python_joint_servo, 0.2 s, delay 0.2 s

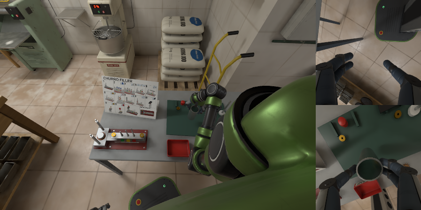R joints 46 4 114 40 -107 108, 405 -472 1011, 3 -8 -100, -76 -64 3, 47, tips 0 -31 144, 12 33 147, -12 32 147. L joints -5 -51 133 0 -106 0, 138 216 893, 27 -2 -96, -96 7 -27, 70, tips 0 44 145, 12 -43 147, -12 -43 147. Torso joints 735. Base. Head -28 54. Camera 95 -35 1731, 51 -27 -81, -47 -88 0
right.servo_j([0.810, 0.071, 1.997, 0.696, -1.861, 1.879])
right.gripper.move(0.047)
right.move_thumb(0.000, -0.031, 0.144)
right.move_index(0.012, 0.033, 0.147)
right.move_middle(-0.012, 0.032, 0.147)
left.servo_j([-0.082, -0.892, 2.322, 0.002, -1.851, 0.007])
left.gripper.move(0.070)
left.move_thumb(0.000, 0.044, 0.145)
left.move_index(0.012, -0.043, 0.147)
left.move_middle(-0.012, -0.043, 0.147)
torso.move(0.735)
base.move(0.000, 0.000, 0.000)
head.move(-0.487, 0.949)

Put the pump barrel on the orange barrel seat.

right.servo_j([0.510, 0.060, 2.171, 0.713, -1.902, 2.053])
right.gripper.move(0.032)
right.move_thumb(0.000, -0.001, 0.133)
right.move_index(0.012, 0.006, 0.139)
right.move_middle(-0.012, 0.005, 0.139)
left.servo_j([-0.080, -0.892, 2.321, 0.002, -1.851, 0.004])
